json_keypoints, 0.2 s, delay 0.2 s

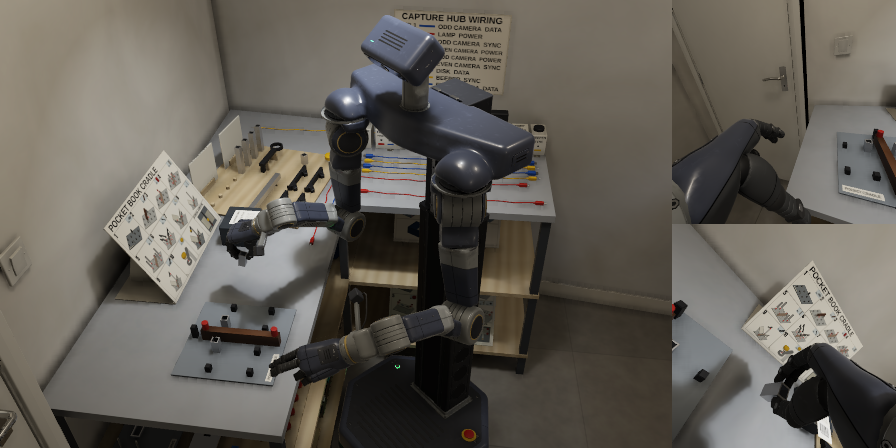R 395 -297 148, -7 -28 -96, 65 -74 17, 15, tips 15 31 124, 24 61 125, 6 61 125, -10 42 56, -22 42 51. L 502 175 198, 15 -58 -80, -95 15 -28, 96, tips 15 12 123, 23 -106 124, 6 -106 125, -10 -40 66, -21 -39 60. Base. Camera 925 1011 1260, -44 -67 -60, -82 57 -5
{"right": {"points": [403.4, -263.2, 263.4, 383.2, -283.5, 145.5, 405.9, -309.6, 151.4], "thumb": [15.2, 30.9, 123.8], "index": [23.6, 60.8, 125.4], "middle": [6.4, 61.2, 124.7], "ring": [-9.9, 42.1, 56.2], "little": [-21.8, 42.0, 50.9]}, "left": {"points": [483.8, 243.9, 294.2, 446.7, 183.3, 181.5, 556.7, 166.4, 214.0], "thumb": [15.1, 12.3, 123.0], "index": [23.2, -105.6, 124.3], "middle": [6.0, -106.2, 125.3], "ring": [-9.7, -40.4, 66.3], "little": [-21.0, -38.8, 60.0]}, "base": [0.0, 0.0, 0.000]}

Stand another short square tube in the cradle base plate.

{"right": {"points": [447.5, -182.5, 245.2, 426.4, -202.0, 128.3, 440.0, -217.2, 130.1], "thumb": [16.8, 46.3, 118.6], "index": [22.9, 52.4, 122.5], "middle": [6.0, 53.7, 121.7], "ring": [-10.0, 42.2, 56.1], "little": [-21.3, 41.5, 51.2]}, "left": {"points": [483.8, 243.8, 294.3, 446.6, 183.3, 181.5, 556.7, 166.3, 214.0], "thumb": [15.0, 12.0, 123.1], "index": [22.6, -105.7, 124.2], "middle": [5.5, -106.2, 125.3], "ring": [-9.8, -40.6, 66.2], "little": [-21.4, -39.0, 60.6]}, "base": [0.1, 0.0, 0.000]}
